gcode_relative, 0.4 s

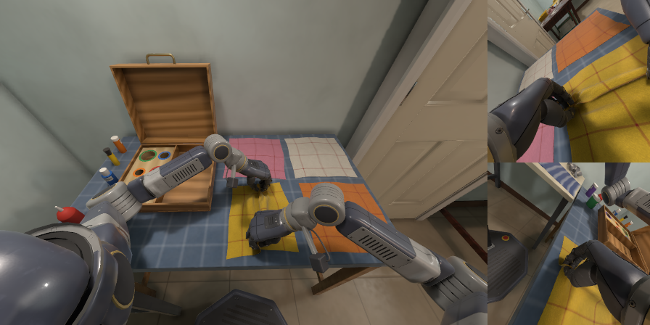R 295 12 15, 0 2 -100, -21 98 2, 0, tips 17 50 120, 23 61 125, 5 58 125, -13 54 122, -28 56 109. L 484 57 14, 3 -7 -100, -37 92 -7, 4, tips 16 -40 123, 21 -59 125, 4 -60 125, -13 -60 122, -28 -62 109. Base. Head 14 46. Camera 111 20 534, 67 17 -72, 25 -97 0

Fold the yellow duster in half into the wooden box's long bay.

T1 G91 G1 X0.0 Y0.0 Z0.0 A0.0 B0.0 C0.0 S0.4
T2 G91 G1 X0.1 Y-0.4 Z-0.4 A0.0 B0.0 C0.0 S0.3
T2 M100 (thumb) 2.7 -27.8 -12.6
T2 M100 (index) -0.7 14.7 -6.3
T2 M100 (middle) -0.1 7.7 -3.6
T2 M100 (ring) 0.0 1.8 0.2
T2 M100 (little) 0.0 1.2 0.2
